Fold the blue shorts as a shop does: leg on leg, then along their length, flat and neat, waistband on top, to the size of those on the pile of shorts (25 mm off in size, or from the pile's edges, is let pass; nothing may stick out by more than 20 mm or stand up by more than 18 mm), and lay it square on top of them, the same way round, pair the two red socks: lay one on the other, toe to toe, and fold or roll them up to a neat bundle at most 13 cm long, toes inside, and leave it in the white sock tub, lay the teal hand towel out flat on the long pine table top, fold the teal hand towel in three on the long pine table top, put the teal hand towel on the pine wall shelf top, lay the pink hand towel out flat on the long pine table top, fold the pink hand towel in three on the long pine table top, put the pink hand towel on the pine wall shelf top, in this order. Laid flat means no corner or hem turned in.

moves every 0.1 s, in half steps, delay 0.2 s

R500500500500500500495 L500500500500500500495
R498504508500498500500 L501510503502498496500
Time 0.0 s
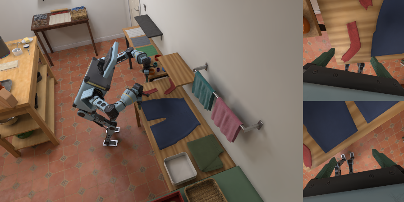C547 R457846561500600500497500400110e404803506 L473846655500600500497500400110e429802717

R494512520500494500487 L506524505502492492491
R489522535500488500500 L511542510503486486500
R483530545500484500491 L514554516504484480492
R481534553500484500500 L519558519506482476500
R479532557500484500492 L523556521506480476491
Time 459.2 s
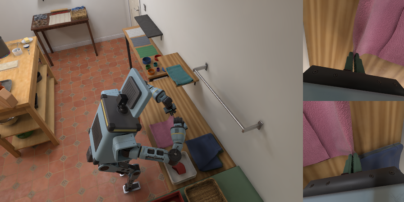C547 R549873491526596509591473532003e524822411 L530872547526596508409528469006e463820598

R475484491505500491500 L477486492505500491500
R480490494503500495500 L481488492501500494500
R488496496
hold
R500500500501500498500
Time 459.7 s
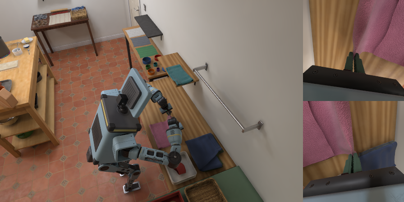C547 R544869490531594511589467531003e523822406 L526869546532594510411534469006e460819601

hold
L498500499
B499500500
B490500500
B476500500
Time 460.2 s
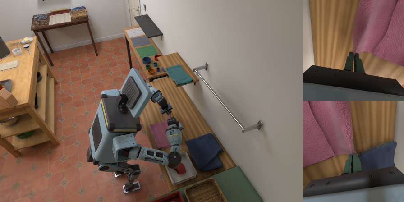C547 R544870490532594511589466531003e523822406 L525869545532594510411534470006e460819601

R495496497 B461500500
L493494496501500498500 B451500501
B448500501
B454500500
B465500500
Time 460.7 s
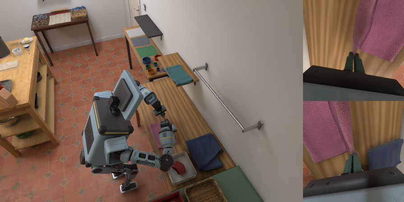C547 R524869483532594512589466531003e504822400 L506869539532594511411534469006e440819594

B481500500
hold
L505504503
hold
hold
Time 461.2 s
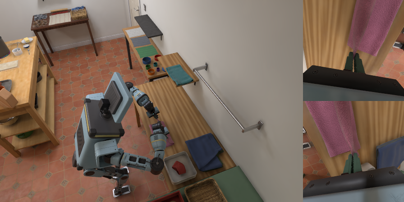C547 R515870480532594511589466531003e494822396 L497869536532594510411534469006e431819591

hold
hold
hold
hold
hold
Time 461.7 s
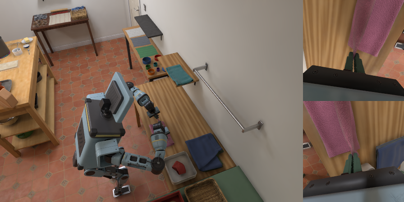C547 R515870480532594511589466531003e494822396 L497869536532594510411534469006e431819591

hold
hold
hold
R494504499502500496500 L495504497502500496500
R488508496502500492500 L489508494502500492500
R483514493504500488500 L483514493504500488500
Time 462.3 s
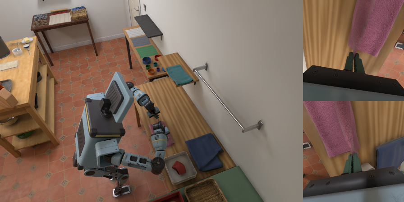C547 R514870480534593512588464531003e494822396 L496869535534593511412536470006e431819591

R481518492506500485500 L479520493506500485500
R481522492507500483500 L479522493507500483500
R480522494507500483500 L481520492507500483500
R480522494506500485500 L481522492506500485500
R483522493504502484500 L481524492506500485500
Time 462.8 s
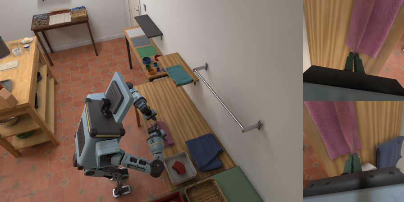C547 R509875478546587517582451529003e492826392 L491874533547587515418549472006e428823593

R485522494504502484500 L483524493507500486500
R485524494506500485500 L485524494507500486500
R485526494506500485500 L485524494506500485500
R485526494506500485500 L485526494506500485500
R485526494506500485500 L487526495506500485500
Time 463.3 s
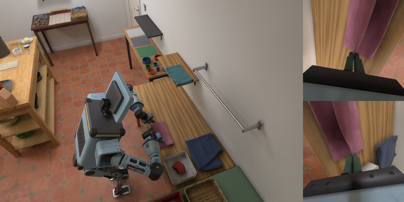C547 R505881476557580520575440526003e490832390 L487880532557580520425561474006e426829593

R487526495506500485500 L487528495505500487500
R487528495506500485500 L487528495505500487500
R488528496505500487500e493520501 L488528496506500485500e497520492
R492524498504500488500 L490524497504500488500
R494518499503500490500 L493516496502500492500
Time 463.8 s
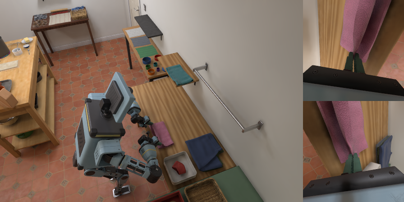C547 R501888475567570523566429523003e487839389 L483888531568570523434571477006e425836591

R496510498 L496508498503500495500
hold
hold
hold
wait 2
R503500499 L502502501
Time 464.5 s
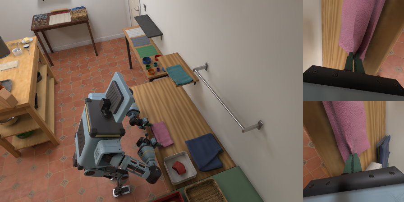C547 R501891475570567524564426522003e486841389 L482890530571567524437575478006e424838590

hold
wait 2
R496498498 L497498501
R492498498 L494496499499500502500
R487498495499500497500 L492496498
R484498496 L491496495
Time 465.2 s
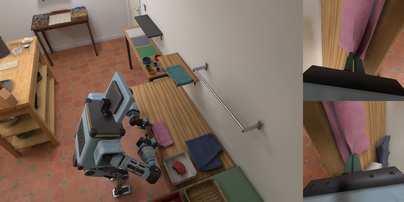C547 R500890475570567524563426522003e486841389 L481890530570567524436574478006e424838591

R483498493 L489498494
R487498495500500500510 L491500495500500500503
R495498497500500500506 L496498500
R500496500 L500496500500500500506
R504496502500500500506 L504496502
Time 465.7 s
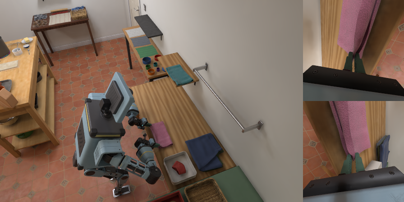C547 R497890473570567524563425522008e486842389 L479889530570567524436574478007e424838591

R504496502500500500510 L504496500500500500504
R504496502 L505494503
R502496501
R496496498 L496498498
R490496497 L489498494
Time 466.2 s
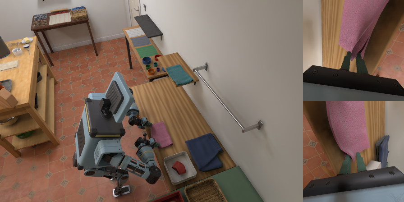C547 R498889474571567524563425522018e486842389 L480888530570567524436574478018e424837591

R485494494 L483494493
R481490492500500500512 L481488492500500500512
R481484492 L480484494
R480480494500500500524 L481480492500500500520
R482476495e504490505 L485476494
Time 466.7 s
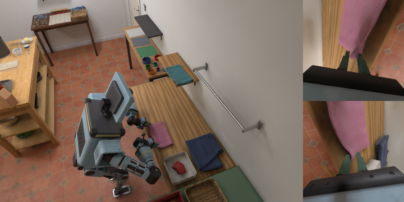C547 R493886472571567524563425522037e486842389 L476885528570567524436574478037e424838591

R485474494500500500516e507488504 L485474494500500500516
R488478496 L487476495
R490482497 L490482497
L496488498
R498496499
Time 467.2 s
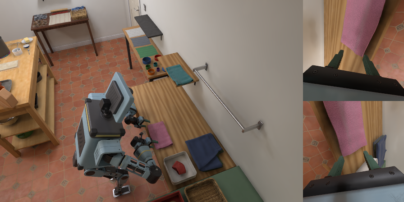C547 R490880471570567524563425522060e487840389 L472879527570567524436574478060e425836591

hold
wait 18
R500508504500500504507 L499506497498500504507
R498514508498500508520 L498514495498500508520e505498496
R499520511496500512500 L499520493496500512500e505500494
R500526513494500515514 L500524491495500513513e503504495
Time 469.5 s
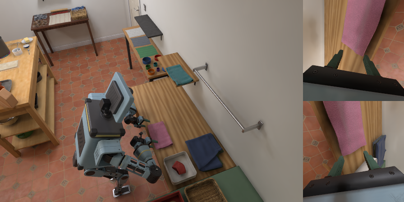C547 R489881472569568524564427522071e487840390 L472880527569569523435572477074e425836590

R500528513495500518500 L501526489494500515500e503506495
R499526515495500518505 L502526492494500515505
R501528516494500515500 L505526491495500513500
R501526516496500512505 L506526492496500512504
R502526514497500510500 L508528493494500511500
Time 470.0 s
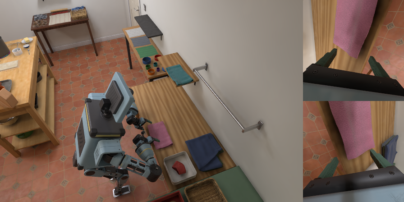C547 R489888475559579520574438525098e488841393 L472887525559578521426562475098e426838589

R503526515497500510504 L509526496495500509505
R504526514497500510500 L511524497495500509500
R505524512498500508500 L510526498497500510500
R506526510498500508500 L511526501498500508500
R509526505497500505500 L511528501497500505500
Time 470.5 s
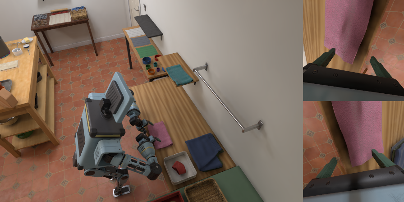C547 R490895479551584518580446527107e487844397 L475894523551584518421554472107e426840587

R510526503498500504500 L510528503
R506526501 L505526503499500502500
R504524502 L504522502
R502518501 L502516501e502500496
R500510500 L500510500
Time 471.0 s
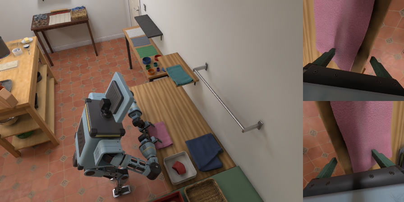C547 R492902480548586516582450528107e486846397 L477901523548586517418550472107e426842587

R498506499499500502500
hold
R500504500
R498504499
R495504497 L495504497
R490504497 L490504497
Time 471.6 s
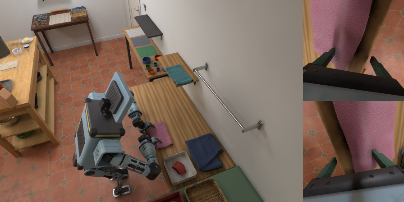C547 R492903481548586516582449527107e486846397 L477902523548586517419551472107e426842586

R483504493 L482504495
R475504491e501500498 L477504492
R474506489 L475504491
R476504490 L473504491
R476504490 L475504491
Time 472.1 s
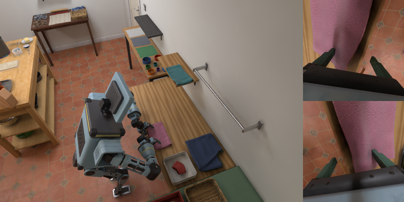C547 R488903479548586517581449527107e486847397 L473902522549586517419551472107e425843586

R473506491 L475504491
R473506491 L473504491
R473504491 L473504491
R474504489 L473504491
R474506489 L474504493
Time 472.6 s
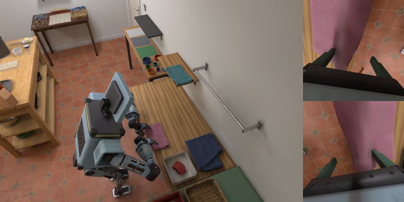C547 R481903477548586517581449527107e484849397 L466902519549586517419551472107e424846586

R473506491 L475504491
R475504491 L475504491
R480506492 L479504493
R483506493 L484504496e503500499
R489502494 L492502498
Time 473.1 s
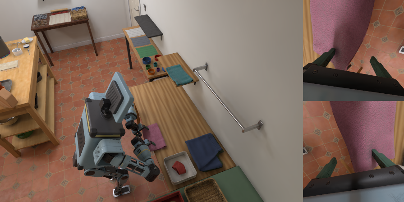C547 R476903475549586517581449527107e483851396 L461902518549586517419551472107e423848585

R495498497 L496498500
R498492499 L498492499
R498486499 L498486499
R498480499e508486502 L498480499
R500478500 L499476502
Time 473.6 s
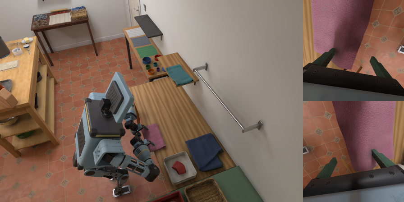C547 R475901475548586516582450528107e483851397 L460900517548586517419551472107e425847585

R500478500 L501476503
R500482500 L500482500
R500488500 L501490498
hold
R500500500 L500500500
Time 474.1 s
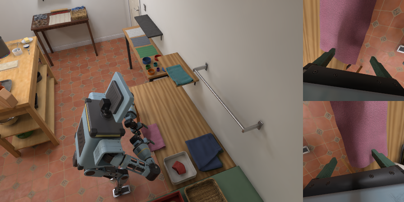C547 R475896475547587516582450528107e485848397 L460895517548586517418550472107e425845585

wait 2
R502504501502500496500 L502504501502500496500
R504508502503498490500 L504508502503500490500
R506510501506498485500 L505510503507500483500
R508510502508500480500 L507512504508500480500
R510510503508500477500 L510512503508502480500
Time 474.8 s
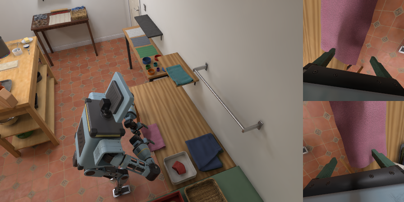C547 R476898475553583519578444527107e484849397 L461897518553582519422557473107e425846584

R510508503507500479500 L510508503507502479500
R510506503508500480500 L510504503507500479500
R510504503508500480495e497506505 L509502505508500480495
R512500504507500479500 L512502504508500480500
R513498505507500479492 L512502504507500479495e506504489
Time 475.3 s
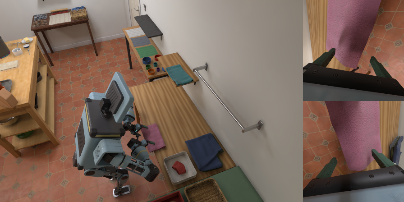C547 R478900476568569524565428522106e482853398 L463899519569569524435573478102e425849582

R512500504507500479500 L512500504507500479500
R512502504507500479494 L513498505509500478495
R512502504508500480500 L511500506508500480500
R512500504509500478494 L510500503508500480493
R512498504508500477500 L510500503507500479500e493518492
